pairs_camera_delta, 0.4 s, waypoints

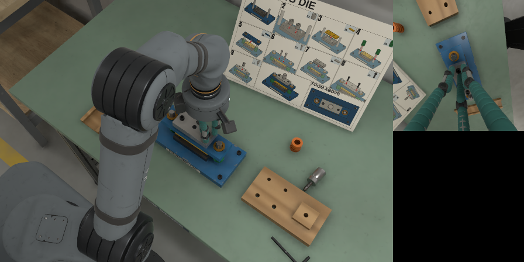R 28 4 958, 5 48 88, -27 85 -45, 20. Camera 970, -4 -48 -88

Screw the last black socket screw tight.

position x=+0 y=+0 z=+0 rotation rx=-2.3 ry=-22.4 rz=-41.3
